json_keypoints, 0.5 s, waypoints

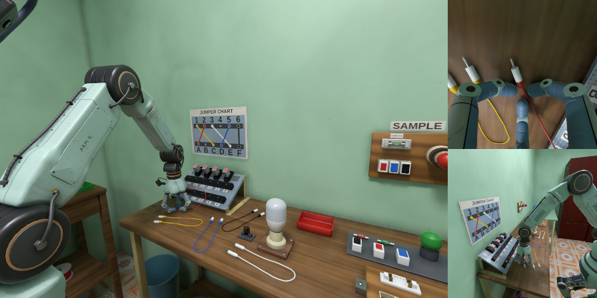R 455 132 6, 2 1 -100, 94 -35 1, 18, tips 0 -17 133, 15 9 133, -15 9 132. Base. Camera -100 -491 418, 82 55 -19, 55 -84 -5
{"arm": {"points": [453.0, 131.1, 126.0, 437.1, 138.8, 5.8, 472.7, 125.4, 6.3], "thumb": [0.0, -17.0, 132.6], "index": [14.5, 8.8, 132.9], "middle": [-14.7, 8.6, 132.5]}, "base": [0.0, 0.0, 0.000]}

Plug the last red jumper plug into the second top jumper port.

{"arm": {"points": [452.9, 131.0, 120.0, 445.0, 135.8, -0.1, 464.8, 128.3, 0.1], "thumb": [0.0, -8.4, 132.6], "index": [6.0, 3.3, 133.1], "middle": [-7.5, 4.3, 132.6]}, "base": [0.1, 0.0, 0.000]}
